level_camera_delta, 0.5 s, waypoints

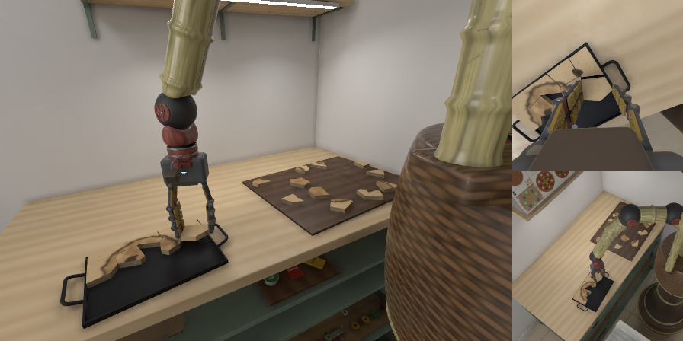R -165 333 504, 0 100 0, 100 0 3, 63. Base. Camera 385, -2 36 93, 100 5 0

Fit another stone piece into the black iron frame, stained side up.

R498506499500501500495 B500500500
